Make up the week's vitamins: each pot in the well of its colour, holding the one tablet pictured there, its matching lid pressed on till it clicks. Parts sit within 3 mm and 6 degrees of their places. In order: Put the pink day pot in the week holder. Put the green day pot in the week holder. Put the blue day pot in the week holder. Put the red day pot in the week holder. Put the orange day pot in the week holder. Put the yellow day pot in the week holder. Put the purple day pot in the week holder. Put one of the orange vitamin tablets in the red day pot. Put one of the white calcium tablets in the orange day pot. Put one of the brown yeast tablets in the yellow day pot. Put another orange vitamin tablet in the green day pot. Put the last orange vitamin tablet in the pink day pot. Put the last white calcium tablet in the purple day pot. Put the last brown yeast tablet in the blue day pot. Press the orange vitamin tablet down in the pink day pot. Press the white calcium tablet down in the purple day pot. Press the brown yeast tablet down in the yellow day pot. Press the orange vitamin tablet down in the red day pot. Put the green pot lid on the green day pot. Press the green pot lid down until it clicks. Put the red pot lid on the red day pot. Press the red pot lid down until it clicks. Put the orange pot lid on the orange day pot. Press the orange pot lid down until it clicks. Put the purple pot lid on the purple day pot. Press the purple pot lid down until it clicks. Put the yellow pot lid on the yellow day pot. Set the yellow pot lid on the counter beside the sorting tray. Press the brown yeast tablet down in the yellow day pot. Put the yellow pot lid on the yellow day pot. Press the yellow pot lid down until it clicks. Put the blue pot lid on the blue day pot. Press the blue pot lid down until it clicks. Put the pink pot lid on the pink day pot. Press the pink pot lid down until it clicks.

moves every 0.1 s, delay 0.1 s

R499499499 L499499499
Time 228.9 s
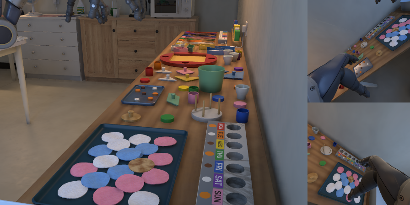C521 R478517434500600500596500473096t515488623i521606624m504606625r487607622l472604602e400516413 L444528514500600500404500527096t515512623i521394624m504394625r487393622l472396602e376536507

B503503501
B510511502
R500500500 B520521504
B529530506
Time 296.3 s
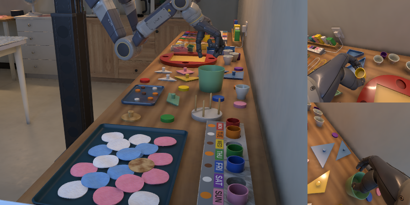C521 R553565556500600500599500514044t515517625i524576625m507576625r490540566l479539560e473562575 L571569700514591461410495457029t515476624i524433625m506432625r491459557l479459552e480569716

L462497508500518500500
L469500507500517501500
L477502506500515501500
L488501503499510500500
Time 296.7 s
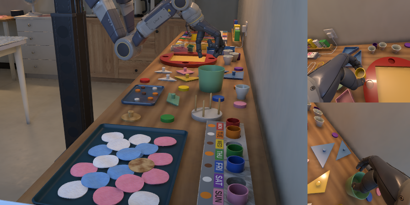C521 R552565556500600500599500514044t515517625i524576625m507576625r490540566l479539560e473562575 L556568703503591459402495481029t515476624i524433625m506432625r490458556l478458551e471572715

hold
L499500500
hold
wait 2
B500503500
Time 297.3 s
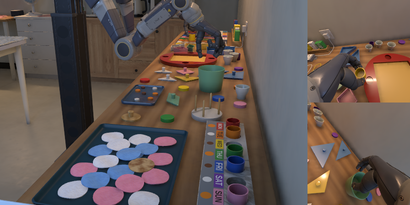C521 R553565556500600500599500514044t515517625i524576625m507576625r490540566l479539560e473562575 L554568704501591458401495487029t515476624i524433625m506432625r490458556l478458551e470572715

B500511500
B500524500
B500536499
B500546499
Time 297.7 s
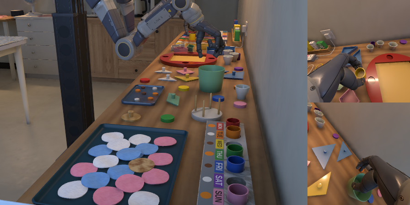C521 R553566558500600501599500514044t515517625i524576625m507576625r490540566l479539560e475562580 L555568706501591459401495487029t515476624i524433625m506432625r490458556l478458551e471572720

Lt502488498r500499500 B501554499
B501559499
B500561499
B500560500
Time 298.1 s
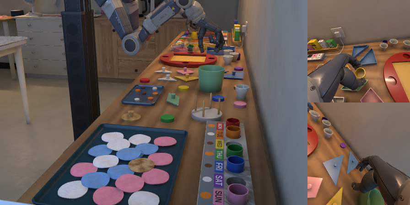C521 R559565583500600500599500514044t515517625i524576625m507576625r490540566l479539560e480562603 L561568731501591458401495488029t516476624i524433625m506432625r490457556l478458551e477572742

B501557500
B501552499
B500545499
L499499498501500500500 B500535500
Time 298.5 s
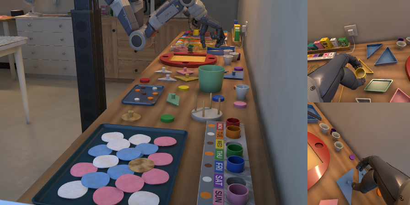C521 R564565609500600500599500514044t515517625i524576625m507576625r490540566l479539560e485562628 L567568756501591458401495488029t516476624i524433625m506432625r490457556l478458551e483572767

B500523500
B500510500
hold
hold
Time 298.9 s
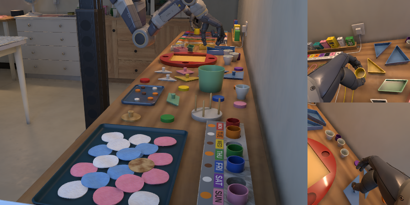C521 R567565620500600500599500514044t515517625i524576625m507576625r490540566l479539560e488562638 L569569768500591459401495488029t516476624i524433625m506432625r490457556l478458551e485572778

hold
hold
hold
hold
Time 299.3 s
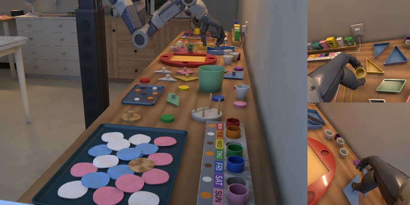C521 R566566618500600500599500514044t515517625i524576625m507576625r490540566l479539560e487562638 L569568766500591459401495488029t516476624i524433625m506432625r490457556l478458551e485572778

hold
hold
R504498506499500500500t500502500i500499500m500499500
R511496515498499499500
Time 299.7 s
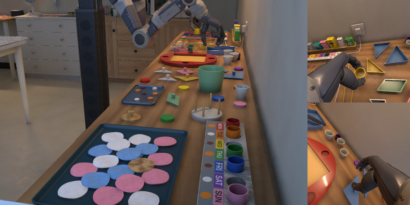C521 R567565619500600500599500514044t515517625i524576625m507576625r490540566l479539560e488562638 L569568767501591459401495488029t516476624i524433625m506432625r490457556l478458551e485572778

R519498524498498499500
R524502531498499499500
R527506535498499499500
R529508537498499498500
